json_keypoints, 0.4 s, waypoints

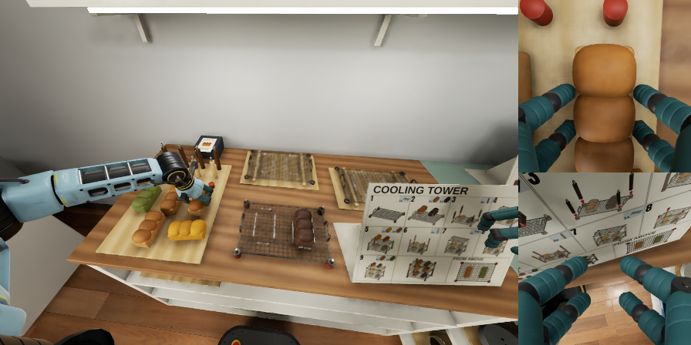R 352 -481 1081, 17 -4 -99, -21 -98 0, 27, tips 19 -22 131, 19 21 131, -19 21 131, -19 -21 131. L 510 274 907, 28 0 -96, 0 -100 0, 48, tips 19 32 131, 19 -32 131, -19 -32 131, -19 32 131. Base. Head 6 44. Camera 135 8 1431, 71 8 -70, 10 -99 0
{"right": {"points": [331.9, -476.3, 1199.7, 356.9, -458.2, 1081.4, 347.1, -503.8, 1081.6], "thumb": [18.6, -21.8, 131.3], "index": [18.6, 21.0, 131.3], "middle": [-18.6, 21.0, 131.3], "ring": [-18.6, -21.1, 131.3]}, "left": {"points": [477.0, 274.5, 1022.5, 510.3, 240.5, 907.2, 510.3, 308.5, 907.2], "thumb": [18.6, 31.8, 130.7], "index": [18.6, -32.4, 130.8], "middle": [-18.6, -32.1, 130.9], "ring": [-18.6, 31.9, 130.7]}, "base": [0.0, 0.0, 0.000], "head": [0.105, 0.766]}

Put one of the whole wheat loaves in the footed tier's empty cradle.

{"right": {"points": [331.3, -476.4, 1199.9, 356.3, -458.3, 1081.6, 346.5, -503.7, 1081.8], "thumb": [18.6, -21.8, 131.7], "index": [18.6, 21.4, 131.3], "middle": [-18.6, 21.4, 131.3], "ring": [-18.6, -21.4, 131.3]}, "left": {"points": [456.3, 203.1, 1066.5, 489.6, 177.3, 951.2, 489.6, 229.2, 951.2], "thumb": [18.6, 29.2, 130.3], "index": [18.6, -28.1, 130.2], "middle": [-18.6, -27.7, 130.2], "ring": [-18.6, 27.4, 130.1]}, "base": [-0.2, 0.0, 0.000], "head": [0.104, 0.766]}
